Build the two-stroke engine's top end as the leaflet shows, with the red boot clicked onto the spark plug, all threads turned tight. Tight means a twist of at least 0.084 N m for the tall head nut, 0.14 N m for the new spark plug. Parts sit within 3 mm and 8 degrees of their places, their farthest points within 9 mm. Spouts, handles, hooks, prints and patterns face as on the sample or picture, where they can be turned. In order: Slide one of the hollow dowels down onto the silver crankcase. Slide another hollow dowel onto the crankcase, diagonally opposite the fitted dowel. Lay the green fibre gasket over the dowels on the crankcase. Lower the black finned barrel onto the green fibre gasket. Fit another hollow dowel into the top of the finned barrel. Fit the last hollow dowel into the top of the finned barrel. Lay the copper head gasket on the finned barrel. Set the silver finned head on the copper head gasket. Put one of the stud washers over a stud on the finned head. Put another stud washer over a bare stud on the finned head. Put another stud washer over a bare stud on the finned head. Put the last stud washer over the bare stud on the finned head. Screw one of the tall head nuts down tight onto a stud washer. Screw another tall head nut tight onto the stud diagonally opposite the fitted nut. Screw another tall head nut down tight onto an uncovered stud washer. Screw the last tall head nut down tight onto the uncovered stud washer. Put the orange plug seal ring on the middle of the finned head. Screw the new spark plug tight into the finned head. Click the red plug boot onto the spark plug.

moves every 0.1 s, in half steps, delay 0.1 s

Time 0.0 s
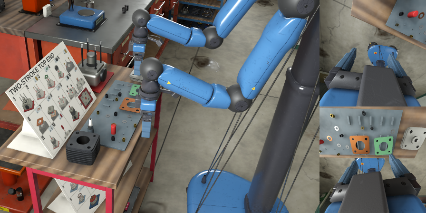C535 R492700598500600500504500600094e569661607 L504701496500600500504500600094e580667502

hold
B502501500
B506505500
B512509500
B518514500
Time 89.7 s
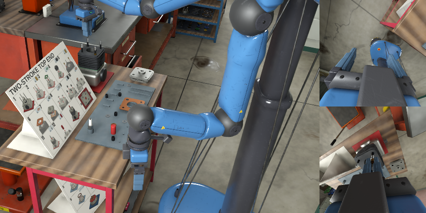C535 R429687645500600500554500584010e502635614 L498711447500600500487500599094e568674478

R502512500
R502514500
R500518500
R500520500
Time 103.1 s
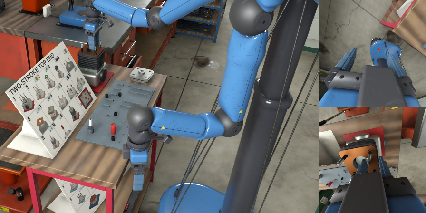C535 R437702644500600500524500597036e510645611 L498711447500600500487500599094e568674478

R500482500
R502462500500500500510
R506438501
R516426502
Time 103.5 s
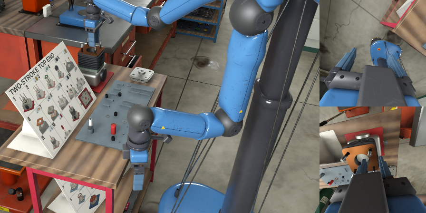C535 R437696644500600500524500597036e510645611 L498711447500600500487500599094e568674478

R551448507503502506500
R590482511505502512500
R606502515508502515500
R606510515510502515500
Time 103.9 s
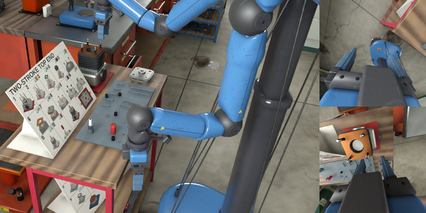C535 R450687646494600503525498597046e519653610 L498711447500600500487500599094e568674478

R602530513505502506500
R596552510500502496500
R585570507493502487500
R577582506488502481500
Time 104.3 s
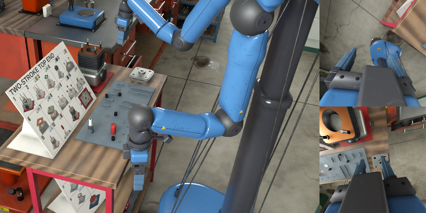C535 R472695648491599506526497596046e538666605 L498711447500600500487500599094e568674478

R571586507490502485500
R569584507497502492500
R565580505
R559572506500502500500
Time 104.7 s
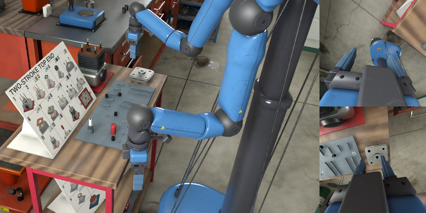C535 R487714650500600500527500596046e548670602 L498711447500600500487500599094e568674478

R543552506
R526534503
R512516501
hold
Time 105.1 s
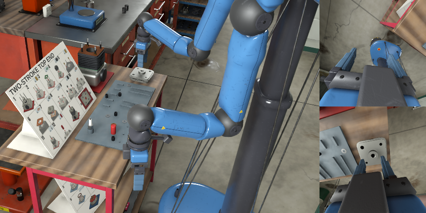C535 R496724650500600500528500596046e556672598 L498711447500600500487500599094e568674478

hold
hold
hold
R500500500
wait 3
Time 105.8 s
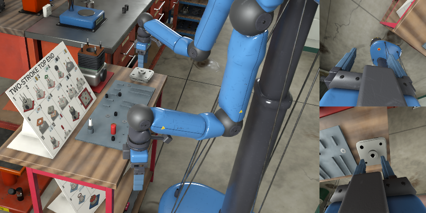C535 R496724650500600500528500596046e556672598 L498711447500600500487500599094e568674478

R500512500
R500528500500502500500
R500542500
R500546500
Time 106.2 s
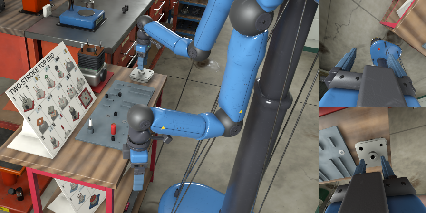C535 R496729651500600500529500596046e556672598 L498711447500600500487500599094e568674478

R500538500
R500524500
R500510500
hold
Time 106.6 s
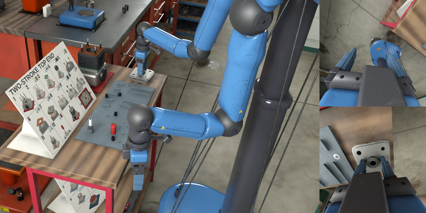C535 R496736651500600500529500596046e556672598 L498711447500600500487500599094e568674478

hold
R502500500500500500460
R502500500500500500460
R500500500500500500460
hold
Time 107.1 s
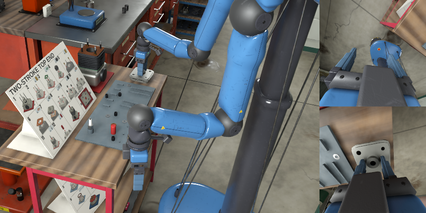C535 R496736651500600500529500596044e556672598 L498711447500600500487500599094e568674478

R500498500500500500463
hold
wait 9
R498480500500498500500
R492460499500494500500
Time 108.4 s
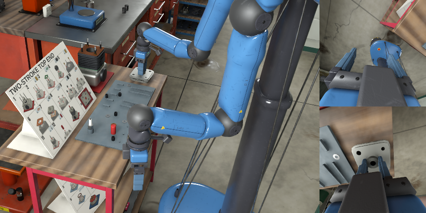C535 R496736651500600500529500596033e556672598 L498711447500600500487500599094e568674478

R475438495500478500500
R463418490500462500500
R453404489500454500500
R450402487500452500500
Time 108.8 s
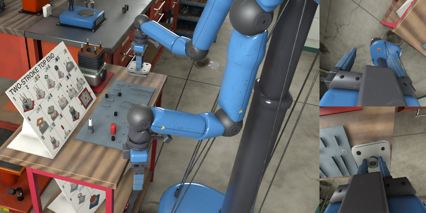C535 R491724650500600500513500599033e553671599 L498711447500600500487500599094e568674478

R448402487505450506500
R449402489509450511500
R447400492514452517500
R445400492518452522500
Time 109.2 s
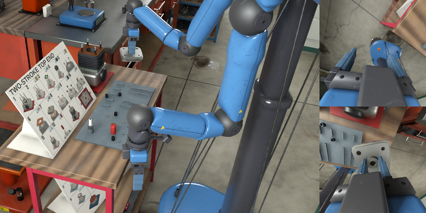C535 R480703647496600503476496597033e545669602 L498711447500600500487500599094e568674478

R445400490522450522500
R440404488522450520500
R430420483519448512500
R418442481516444502500
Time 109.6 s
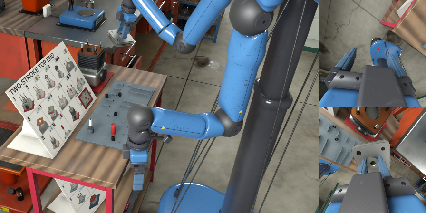C535 R467682645477597513444476579033e539667603 L498711447500600500487500599094e568674478

R409480475507444489500
R407512474499448476500
R419526474493454469500
R431526475490460467500
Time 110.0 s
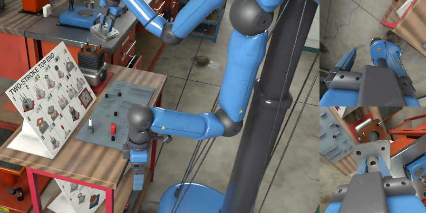C535 R448677640480598509415478548033e523658606 L498711447500600500487500599094e568674478

R448520479491470475500
R464512486494480485500
R483506494497490492500
hold
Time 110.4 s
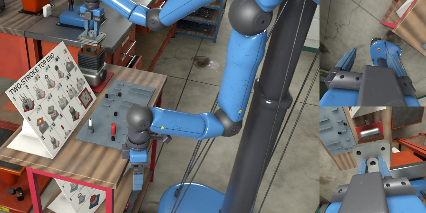C535 R435682636499600500403499526033e508645608 L498711447500600500487500599094e568674478

R502496500500500500500
hold
hold
R502500500
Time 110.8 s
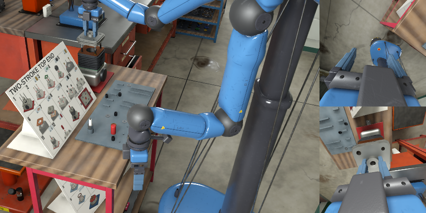C535 R434682635500600500403500525033e507644608 L498711447500600500487500599094e568674478

R502504500
R502508500
R502510500500498500500
R502514500
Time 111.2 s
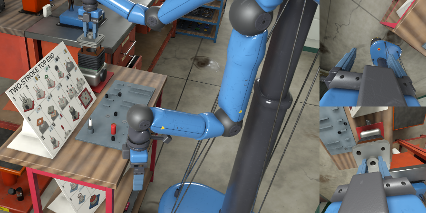C535 R435685635500600500403500524033e508644608 L498711447500600500487500599094e568674478

R502518500
R502524498
R500530498
R502528498
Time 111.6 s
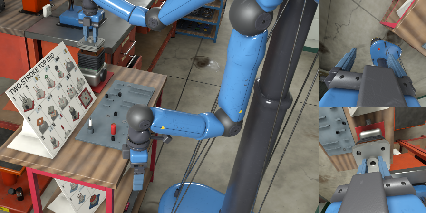C535 R435690635500600500403500524033e508645608 L498711447500600500487500599094e568674478

R502520500
R502510500
hold
hold
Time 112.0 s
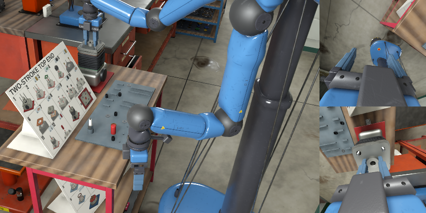C535 R435694635500600500403500524033e509646608 L498711447500600500487500599094e568674478

R500496500500500500500
hold
hold
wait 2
R500500500500500500512
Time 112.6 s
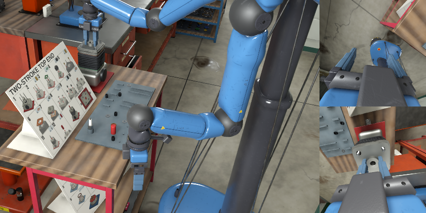C535 R435694635500600500403500524033e509646608 L498711447500600500487500599094e568674478

hold
hold
hold
hold
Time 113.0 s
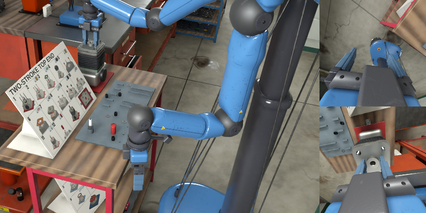C535 R434694635500600500403500524045e509645608 L498711447500600500487500599094e568674478

hold
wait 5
R502500500
hold
hold
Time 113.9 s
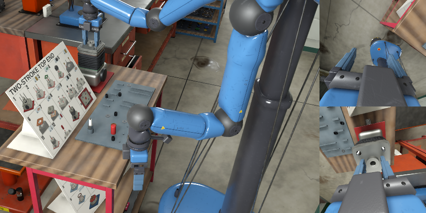C535 R435694635500600500403500524045e509646608 L498711447500600500487500599094e568674478

hold
R500486500
R504472500500504500481
R520464496500522500500
R541464492500542502500
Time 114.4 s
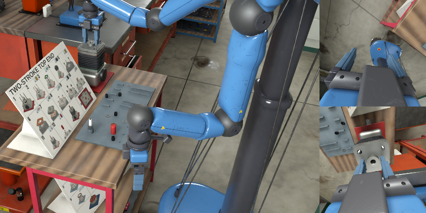C535 R435691635500600500403500525045e509646608 L498711447500600500487500599094e568674478

R563480487501554512500
R577500484504558520500
R585524483502564516500
R585544483497570506500
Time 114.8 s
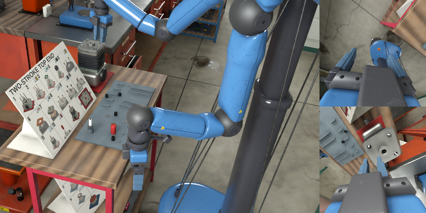C535 R447687633492600503419492559026e522657604 L498711447500600500487500599094e568674478

R577562484491572495500
R569572485488568485500
R565578487490566485500
R563578487495566490500
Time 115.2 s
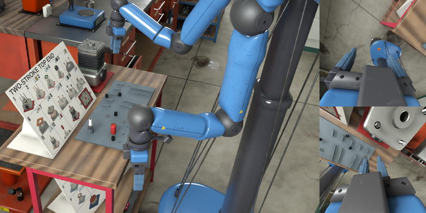C535 R465699629495600502460496592026e537667599 L498711447500600500487500599094e568674478

R561578488498570496500
R559580488498574498500
R543578489500566500500
R525576493500554500500
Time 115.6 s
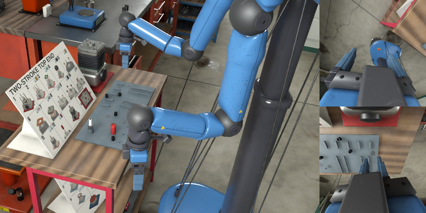C535 R478717626500600500513500599026e550671594 L498711447500600500487500599094e568674478

R510562497500540500500
R502542500500526500500
R500520500500514500500
hold
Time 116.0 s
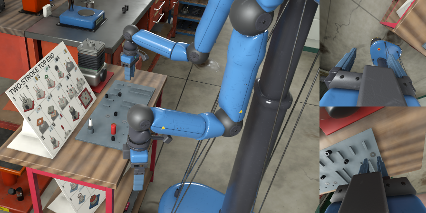C535 R481731625500600500543500590026e554672592 L498711447500600500487500599094e568674478

hold
R500498500
hold
hold
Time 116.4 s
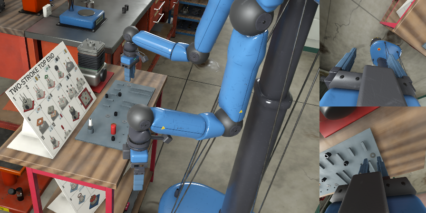C535 R481732625500600500545500589026e554672592 L498711447500600500487500599094e568674478

hold
R500510500
R500522500
R500534502
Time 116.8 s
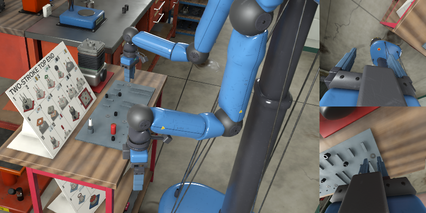C535 R481733625500600500545500589026e554672592 L498711447500600500487500599094e568674478

R500540502
R500534500
R500520500
R500508500
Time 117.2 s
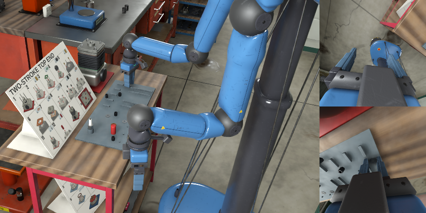C535 R481741626500600500545500589026e553672593 L498711447500600500487500599094e568674478

hold
hold
R500504500500500500474
hold
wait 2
